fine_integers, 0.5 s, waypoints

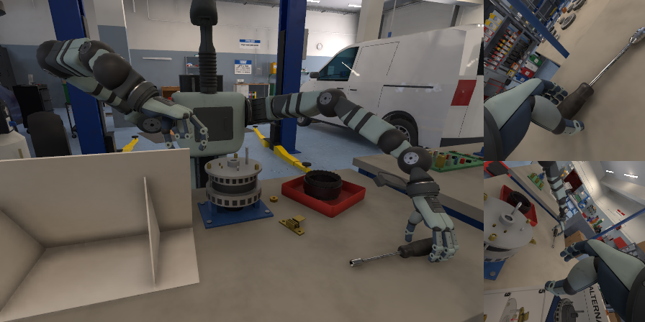R 486 -135 241, 10 20 -98, 40 89 22, 53, tips 13 7 104, 20 72 105, 6 72 106, -8 34 55. L 694 351 19, -1 -8 -100, -99 17 -1, 55, tips 12 -6 104, 18 -73 105, 4 -73 105, -11 -74 102. Base. Camera 999 -185 384, -90 30 -33, 32 95 1
48593,-13548,24114,6529,30019,3321,5308,1278,661,10435,1991,7230,10543,553,7227,10559,-828,3388,5518,69375,35145,1861,19848,-23566,882,5510,1240,-552,10425,1776,-7323,10515,354,-7321,10513,-1054,-7398,10218,0,0,0

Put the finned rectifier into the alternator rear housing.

48579,-13553,24125,6528,30017,3322,5349,1283,681,10428,1990,7273,10542,514,7243,10514,-878,3363,5455,58434,32903,16144,19498,-24296,432,5534,1246,-541,10424,1782,-7341,10514,359,-7342,10515,-1051,-7427,10222,1,-3,1
